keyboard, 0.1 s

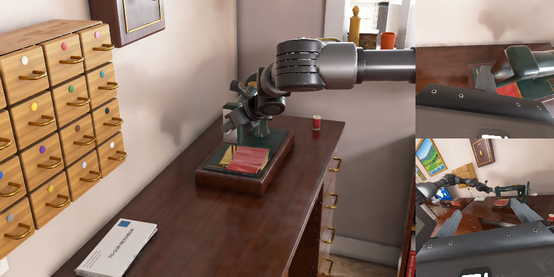R 751 304 1354, -98 7 -17, -16 7 98, 110. L 32 544 1293, -58 61 54, 68 0 73, 0. Camera 743, -2 41 91, 100 4 0

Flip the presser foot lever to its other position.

L> d4 r6 s5 i1 j1
